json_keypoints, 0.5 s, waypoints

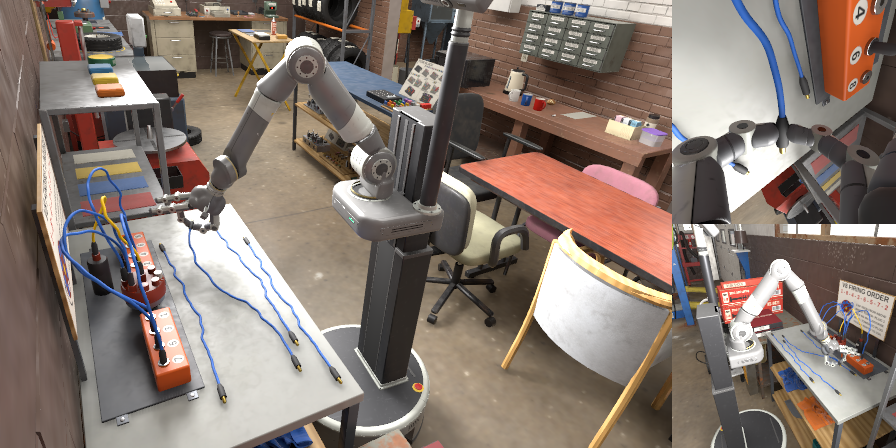R 613 -203 94, 44 -30 -84, 81 -27 52, 8, tips 0 -18 157, 30 127 155, 0 13 160, -30 126 155. Base. Camera 764 1181 904, -39 -77 -50, -91 41 7
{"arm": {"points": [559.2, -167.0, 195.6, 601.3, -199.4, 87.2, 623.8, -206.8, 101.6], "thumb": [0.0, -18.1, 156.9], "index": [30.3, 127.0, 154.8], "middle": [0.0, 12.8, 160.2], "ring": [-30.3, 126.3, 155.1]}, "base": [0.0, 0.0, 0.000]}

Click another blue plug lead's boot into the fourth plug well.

{"arm": {"points": [574.7, -132.3, 197.6, 648.2, -160.7, 106.6, 657.2, -172.8, 119.7], "thumb": [0.0, -4.6, 149.2], "index": [30.3, 126.9, 154.3], "middle": [0.0, -10.4, 144.2], "ring": [-30.3, 126.6, 154.9]}, "base": [0.0, 0.0, 0.001]}
